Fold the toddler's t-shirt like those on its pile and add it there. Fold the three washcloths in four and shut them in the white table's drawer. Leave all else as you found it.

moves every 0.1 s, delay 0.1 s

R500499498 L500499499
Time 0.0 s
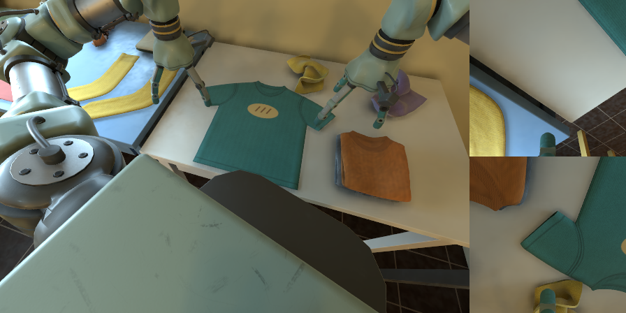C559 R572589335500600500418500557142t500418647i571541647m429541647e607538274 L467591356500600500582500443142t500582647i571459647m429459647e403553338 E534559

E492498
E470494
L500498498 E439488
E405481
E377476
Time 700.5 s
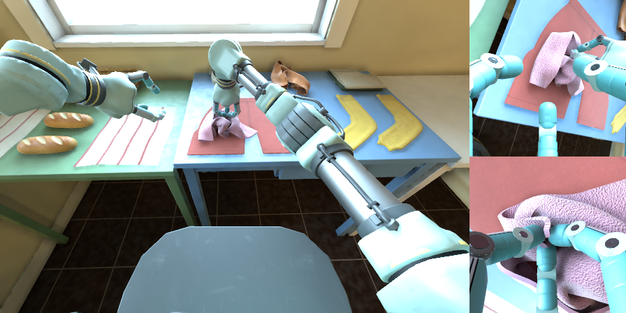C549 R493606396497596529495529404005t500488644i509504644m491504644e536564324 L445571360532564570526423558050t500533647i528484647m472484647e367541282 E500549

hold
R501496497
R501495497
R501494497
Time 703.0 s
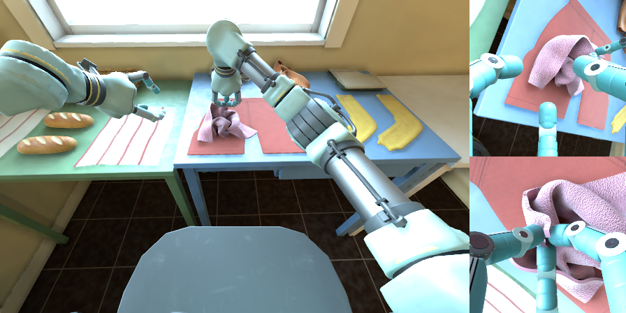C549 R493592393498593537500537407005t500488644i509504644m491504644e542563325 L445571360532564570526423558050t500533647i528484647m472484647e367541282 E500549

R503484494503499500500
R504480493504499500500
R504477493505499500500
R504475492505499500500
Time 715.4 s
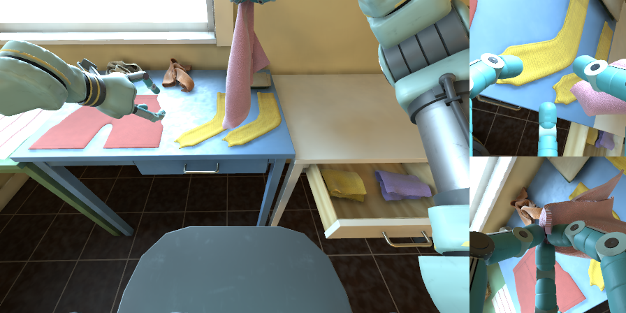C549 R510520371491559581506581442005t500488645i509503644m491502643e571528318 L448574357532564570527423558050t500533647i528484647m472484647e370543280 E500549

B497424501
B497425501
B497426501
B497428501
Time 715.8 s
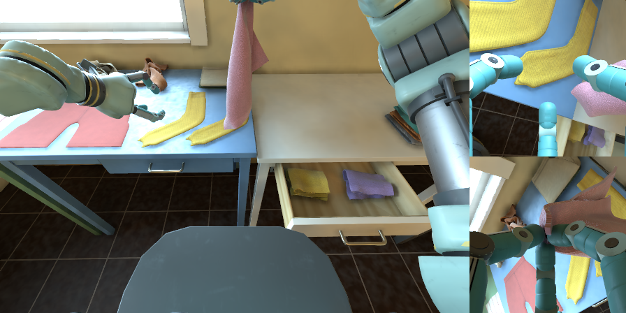C549 R509514372490559580507581442005t500488645i509503644m491502643e570522320 L448568357531564570526423559050t500533647i528484647m472484647e370537278 E500549

B498430501
B498433500
B498435500
B498438501
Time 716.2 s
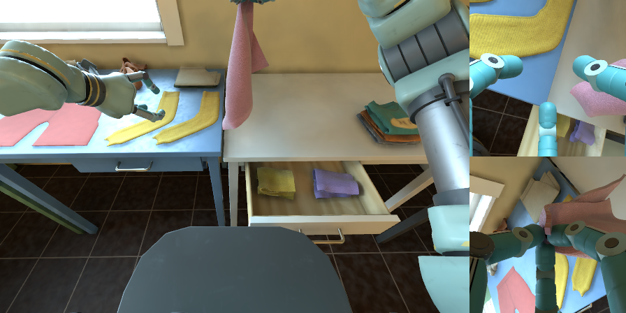C548 R512518375490559580507581442005t500488645i509503643m491502643e572526323 L450572361532564570526423558050t500533647i528484647m472484647e372542282 E500549

B498441501
R501498498 B498444501
B498447500
B498451500
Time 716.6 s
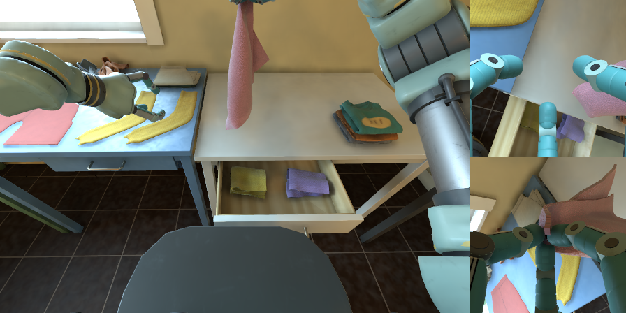C549 R511518371491559580507581442005t500488645i509503643m491502643e571526319 L449572357532564570526423558050t500533647i528484647m472484647e371541279 E500549

B498455500
B499459501
B499463501
B499467500
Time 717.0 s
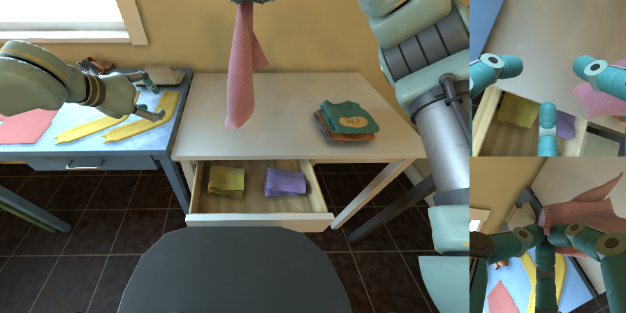C549 R509518373491559581506581442005t500488645i509503643m491502643e568526320 L447572359532564570527423558050t500533647i528484647m472484647e368541282 E500549

B499471500
B499476500
B499481501
B499486500
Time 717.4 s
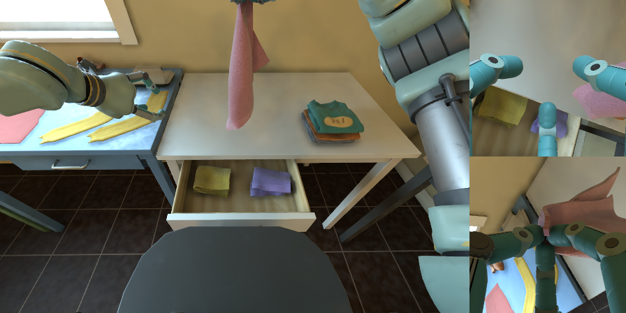C549 R509517366491559580506581442005t500488645i509503643m491502643e569525314 L447571352532564570527423558050t500533647i528484647m472484647e368540275 E500549

B500490500
hold
hold
hold
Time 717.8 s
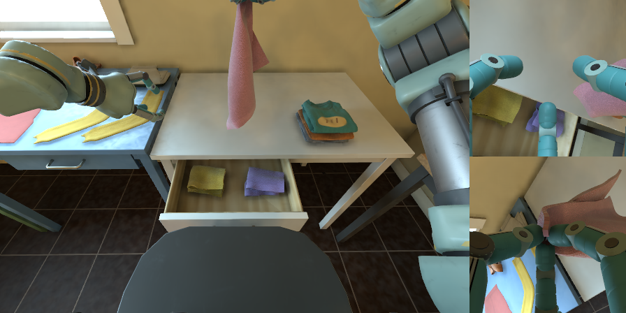C549 R509518372491559580506581442005t500488645i509503643m491502643e569526319 L447572357532564570526423558050t500533647i528484647m472484647e369541279 E500549

hold
hold
hold
hold
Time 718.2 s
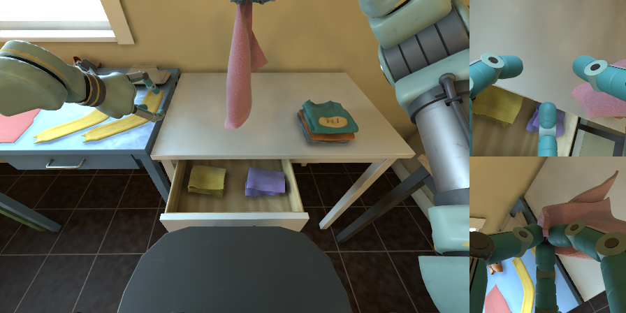C549 R506519372491559580507581442005t500488645i509503643m491502643e567526320 L445573358532564570526423558050t500533647i528484647m472484647e367542280 E500549

hold
hold
hold
hold
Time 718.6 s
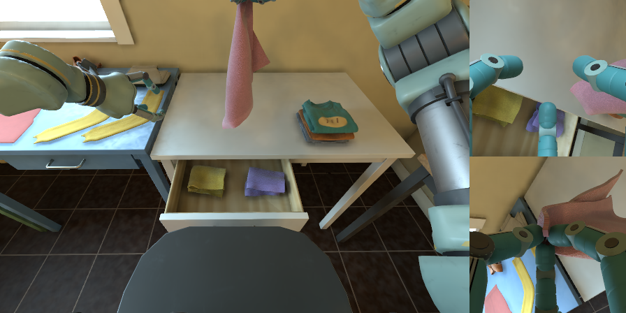C549 R506519372491559580506581442005t500488645i509503643m491502643e567527320 L445573358532564570526423558050t500533647i528484647m472484647e367542280 E500549

hold
hold
hold
hold
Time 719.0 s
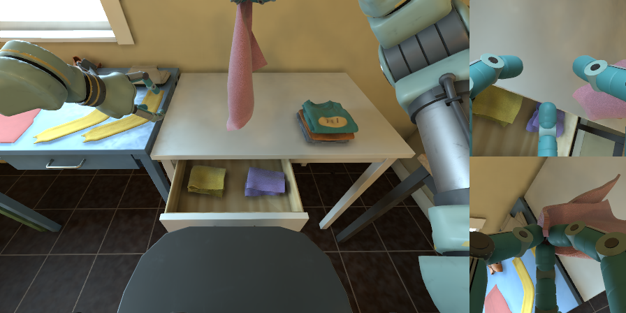C549 R507519372491559580507581442005t500488645i509503643m491502643e567526320 L445573358532564570526423558050t500533647i528484647m472484647e367542280 E500549

hold
hold
hold
hold
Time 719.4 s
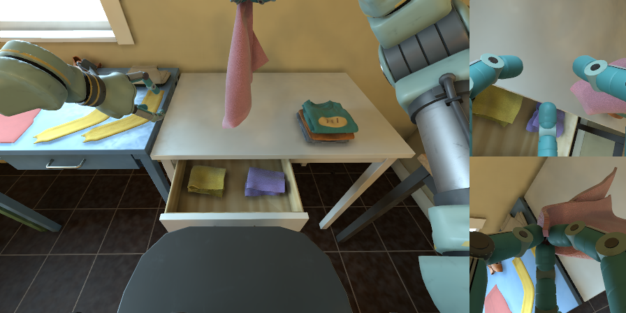C549 R507519372491559580507581442005t500488645i509503643m491502643e567526320 L445573358532564570526423558050t500533647i528484647m472484647e367542280 E500549

hold
hold
hold
hold
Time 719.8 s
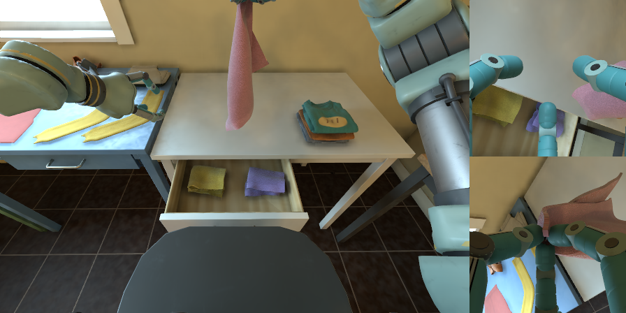C549 R507519372491559580506581442005t500488645i509503643m491502643e567526320 L445573358532564570526423558050t500533647i528484647m472484647e367542280 E500549

hold
hold
hold
hold
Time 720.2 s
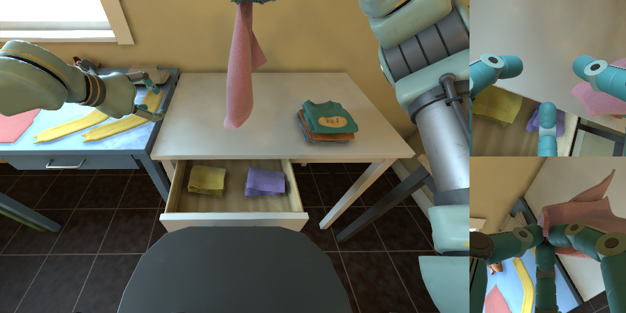C549 R507519372491559580506581442005t500488645i509503643m491502643e567526320 L445573358532564570526423558050t500533647i528484647m472484647e367542280 E500549

hold
hold
hold
hold
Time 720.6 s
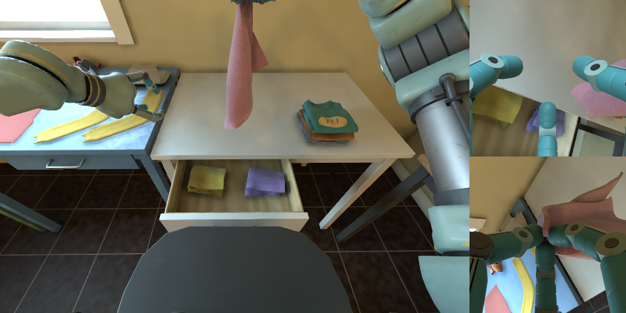C549 R507519372491559580506581442005t500488645i509503643m491502643e567526320 L445573358532564570526423558050t500533647i528484647m472484647e367542280 E500549

hold
hold
hold
hold
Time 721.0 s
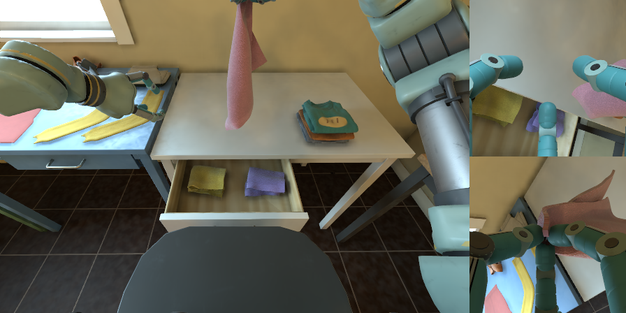C549 R507519372491559580506581442005t500488645i509503643m491502643e567526320 L445573358532564570526423558050t500533647i528484647m472484647e367542280 E500549

hold
hold
hold
hold
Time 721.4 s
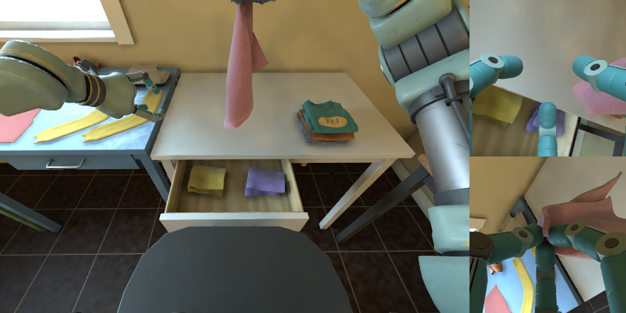C549 R507519372491559580507581442005t500488645i509503643m491502643e567526320 L445573358532564570526423558050t500533647i528484647m472484647e367542280 E500549

hold
hold
hold
hold
